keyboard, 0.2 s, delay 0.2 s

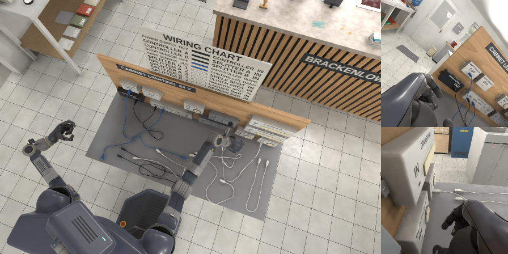R 279 1317 354, 25 85 46, 82 6 -56, 18, tips 15 23 124, 15 70 125, 7 44 74, -10 41 66, -21 39 59. L -626 1223 378, 99 14 1, 1 0 -100, 25, tips 16 -19 107, 17 -74 108, 6 -44 74, -10 -40 66, -21 -39 60. Base. Camera 1402, 0 95 31, 100 0 0

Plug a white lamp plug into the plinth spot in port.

R> a14 r14 s38
